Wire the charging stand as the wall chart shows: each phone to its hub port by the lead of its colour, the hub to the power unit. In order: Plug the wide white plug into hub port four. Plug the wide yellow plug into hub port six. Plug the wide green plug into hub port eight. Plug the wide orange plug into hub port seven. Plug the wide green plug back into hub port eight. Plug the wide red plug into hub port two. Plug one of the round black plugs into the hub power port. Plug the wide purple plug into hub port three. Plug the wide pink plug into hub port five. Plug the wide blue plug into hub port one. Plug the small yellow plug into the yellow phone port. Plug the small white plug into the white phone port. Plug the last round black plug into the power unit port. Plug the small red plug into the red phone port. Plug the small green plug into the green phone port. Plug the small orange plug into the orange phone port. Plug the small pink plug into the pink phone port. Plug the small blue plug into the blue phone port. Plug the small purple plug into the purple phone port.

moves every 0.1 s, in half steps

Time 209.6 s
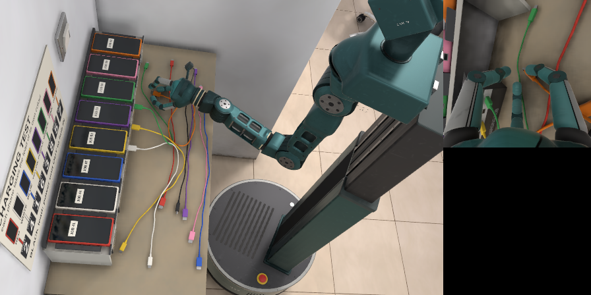C560 R491800461423554534549584479030t500478653i522513654m480511653e601782404

hold
hold
hold
hold
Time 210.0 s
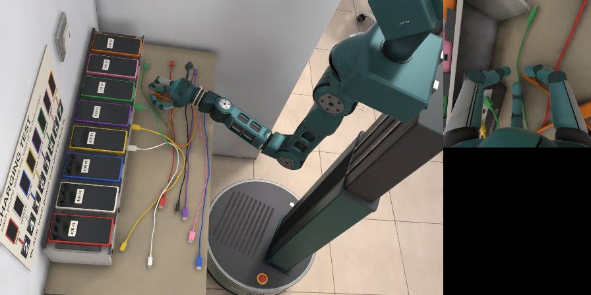C560 R491799461423554534549584479029t500478653i520512652m480511653e601782404

hold
hold
hold
R497494493
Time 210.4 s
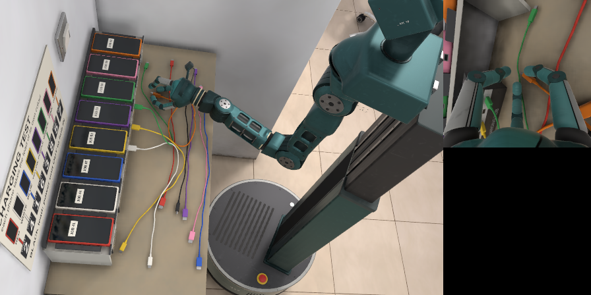C560 R491799461423554534549584479029t500478653i520512652m480511653e601782404

R495488490
R495490485
R496492483
R496496483
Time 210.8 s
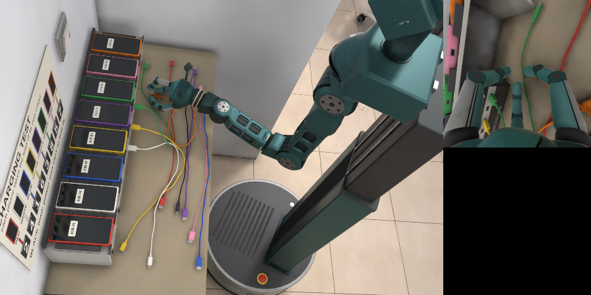C560 R490798459422553534549585479029t500478653i520512652m480511653e601782404

R496500483
R499506490
R499508497
R501508503
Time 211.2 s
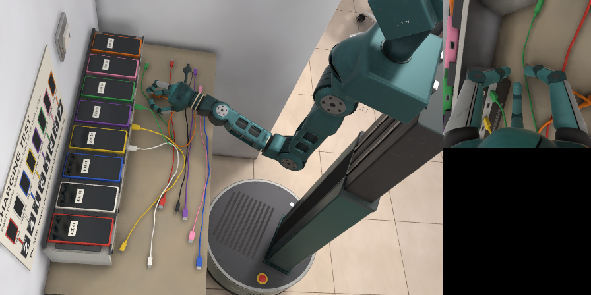C560 R489798456423554534549584478029t500478653i520512652m480511653e602782404

R501504506
R502504508
R502504511
R502504511
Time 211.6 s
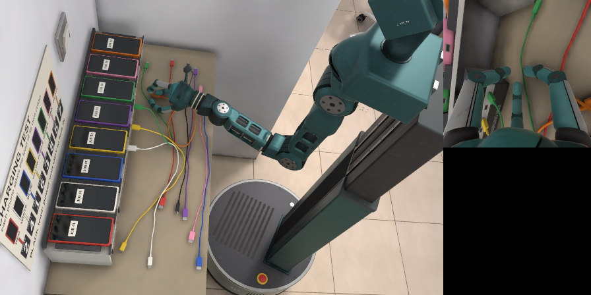C560 R490799458423554533550584478028t500478653i520511652m480511653e601782404

R502506511
R502508508
R500508507i501501501
hold
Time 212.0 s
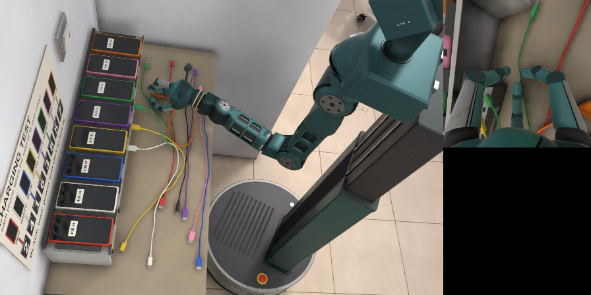C560 R490800460422553534549584479026t500478653i516509651m480511653e601782404

Ri504502503
R499506502i505503503
Ri506504503
Ri507504503
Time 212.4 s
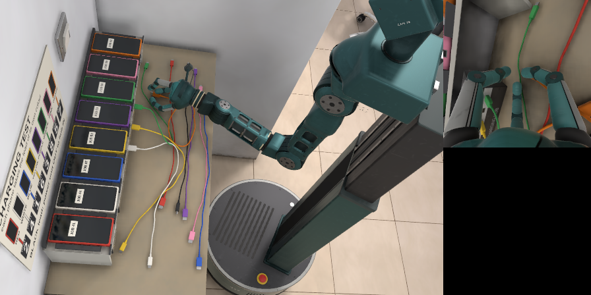C560 R490800460422553534549585479025t500478653i515509651m480511653e601782404

Ri508505503
hold
Ri509505504
Ri510506504
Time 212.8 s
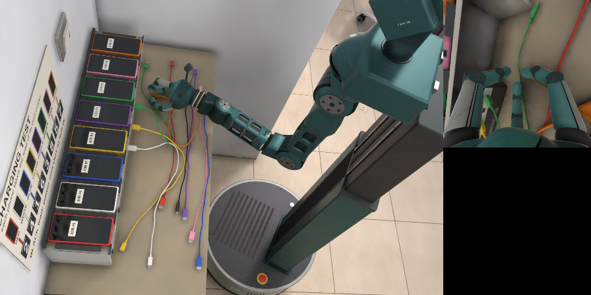C560 R490800460422553534549585479026t500478653i516509651m480511653e601782404

R501504503
R501502506i511506504
R500502507
R500504507i509505503
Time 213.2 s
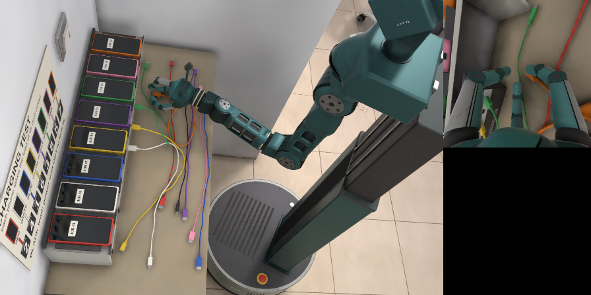C560 R490800461423554534549584479032t500478653i525514655m480511653e601782404

R500502507
R502498508i496498498
Ri493496498
Ri493496498
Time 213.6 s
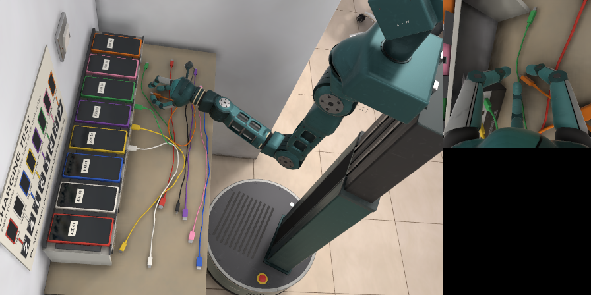C560 R490800462423554534549584479030t500478653i522513654m480511653e600782405

hold
Ri498499499
hold
hold
R504496500500490500500t500505500i495497500m505497500
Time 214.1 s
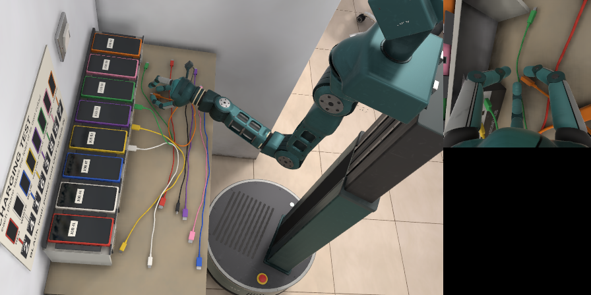C560 R490800462422554533549584479028t500478653i519511653m481511653e600782405

R509492501500478500500
R512496500500474500500t500506500i495497500m505497500
R511502498500476500500t500506500i495497500m505497500
R507504497500486500500t500505500i495497500m505497500
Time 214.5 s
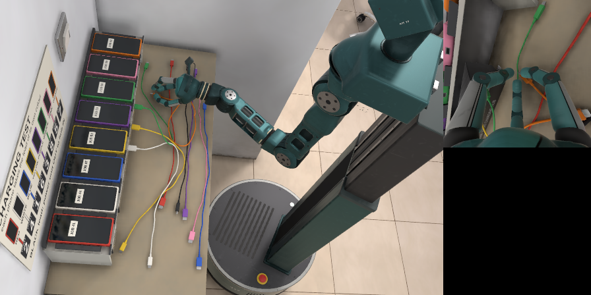C560 R493799462418554519552584488014t500486653i513508653m487508653e600782406

Rt500506500i495497500m505497500
Rt500506500i495497500m505497500
R498502499t500506500i495497500m505497500
R500504500t500506500i495497500m505497500
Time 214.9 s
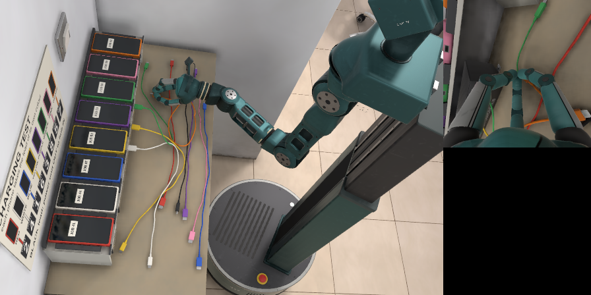C560 R492800461418554519552584488001t500492653i508505653m492505653e600782406

R500504500t500502499i497498498m503498498
R500506500t500506497i493496496m507496496
R500508500t500506497i493496496m507496496
R500508500
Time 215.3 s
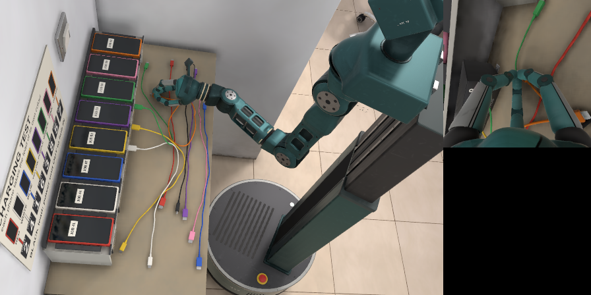C560 R492801462418553519552585488000t500493653i507504653m493504653e600782406

R502506501
R502508504
R500508507
R501510510499500497500
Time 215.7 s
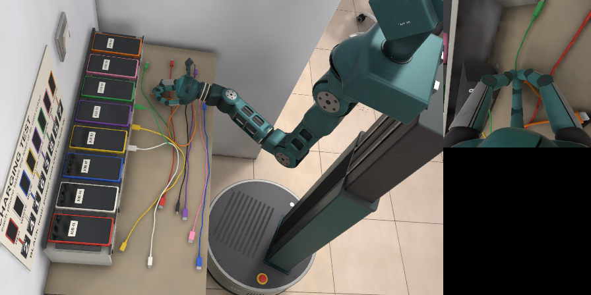C560 R493801462417553519552585488000t500493653i507504653m493504653e599782406

R501510513
R502512516
R502514516t500505497m505497497
R500516514
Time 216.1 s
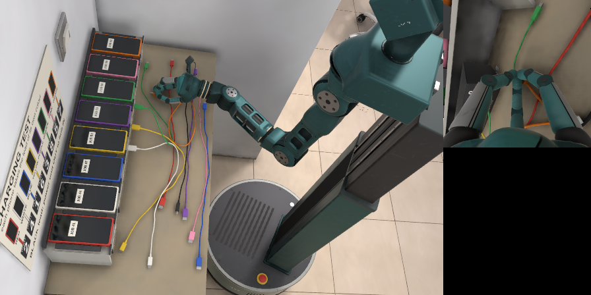C560 R493801464417553518552585488000t500493653i507504653m494504652e598782407

R501518513
R501516510m504498498
Rt500505498
Rt500504498i494497497
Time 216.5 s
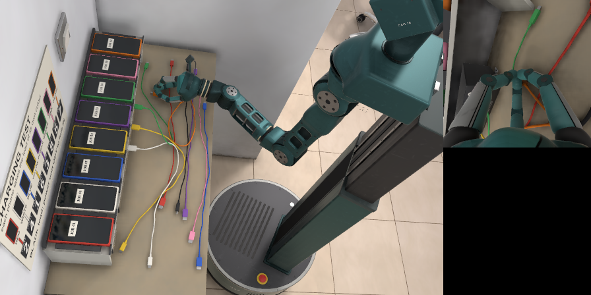C560 R493801465417553518551585488000t500492653i507504653m494503652e598782408

hold
Rm503498498
hold
hold
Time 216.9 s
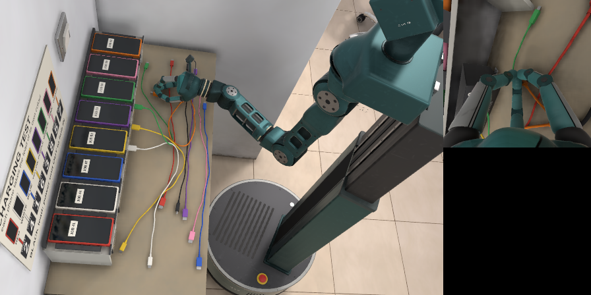C560 R493801465417553518551585488000t500492653i507504653m494503652e598782408

R500514500501500498500i495497497
R499514497t500504498
R499512494m502499499
R500512493t500503498m502499499
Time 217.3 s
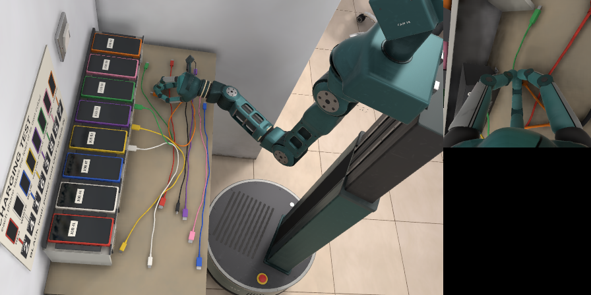C560 R493801465417552519551585489000t500492653i507504653m494503651e598782407

R498512492498500499500
R499514490
R499514490t500503498i495497497
Rm501500499
